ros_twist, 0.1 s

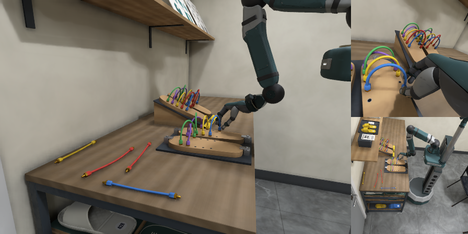R 472 -24 59, 43 29 -85, 79 -58 20, 18, tips 15 30 125, 24 63 126, 6 63 125. Base. Camera 219 822 307, 48 -84 -25, -87 -50 1

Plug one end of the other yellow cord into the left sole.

twist: {linear: {x: -0.008, y: -0.015, z: 0.134}, angular: {x: -0.31, y: 0.12, z: 0.15}}
gripper: {position: 0.018}
thumb: {thumb_x: 0.000, thumb_y: 0.000, thumb_z: 0.000}
index: {index_x: 0.000, index_y: 0.000, index_z: 0.000}
middle: {middle_x: 0.000, middle_y: 0.000, middle_z: 0.000}
cmd_vel: {linear: {x: 0.000, y: 0.000}, angular: {z: 0.00}}
